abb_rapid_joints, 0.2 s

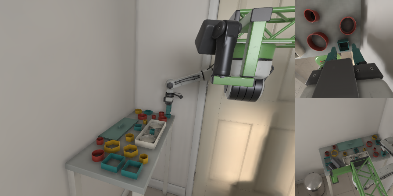R joints 91 97 -109 99 94 -70 5, 677 -441 51, 0 0 -100, 1 -100 0, 50. Torso joints 352. Camera 509 640 434, 30 -92 -25, -95 -32 4
MoveAbsJ [91.2,97.1,-109.4,98.9,94.4,-69.7,5.0], vmax, fine, tool0;
g_MoveTo 49.6;
Set_torso [352.1];

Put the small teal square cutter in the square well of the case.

MoveAbsJ [91.1,96.0,-110.2,98.7,93.2,-69.1,5.2], vmax, fine, tool0;
